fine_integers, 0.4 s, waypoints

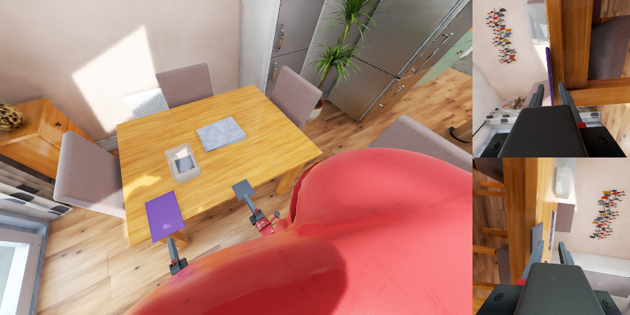R 379 -206 47, 99 4 -12, 12 1 99, 30. L 370 200 3, 100 2 0, 0 0 -100, 30. Camera 144 -32 834, 50 -26 -82, -45 -89 0
37945,-20637,4709,12800,13296,11729,2978,36981,20027,270,-12141,11934,-11978,2998

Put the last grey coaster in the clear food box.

36993,-22713,386,11916,12307,12252,2978,37005,20014,263,-12136,11936,-11972,2998
